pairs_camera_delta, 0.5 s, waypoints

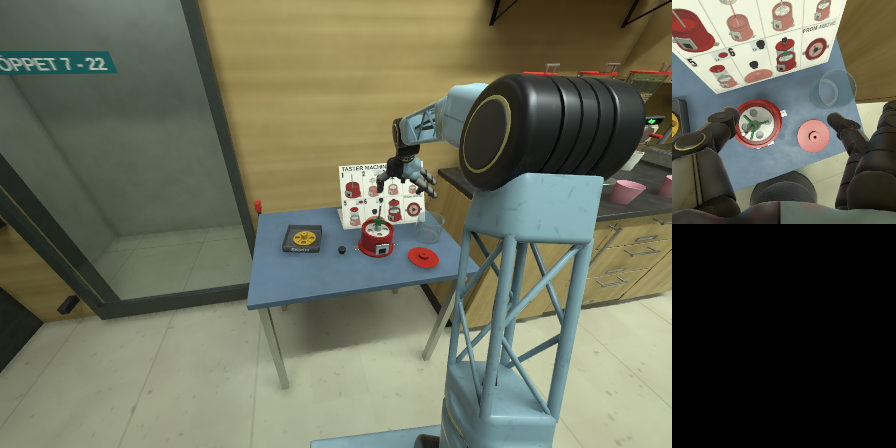R 244 -133 930, 12 48 87, 98 6 -17, 122, tips 0 -74 176, 30 125 157, 0 72 179, -30 124 157. Base. Head -6 35. Camera 702, 0 -81 -58

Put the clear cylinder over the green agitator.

position x=+166 y=+57 z=+98 rotation rx=+0.8 ry=+3.2 rz=+2.7 grip=+9 thumb thumb_x=+0 thumb_y=-5 thumb_z=+0 index index_x=+0 index_y=+0 index_z=+0 middle middle_x=+0 middle_y=+4 middle_z=+0 ring ring_x=+0 ring_y=+0 ring_z=+0 | base forward=+0 left=+0 turn_left=+0.0
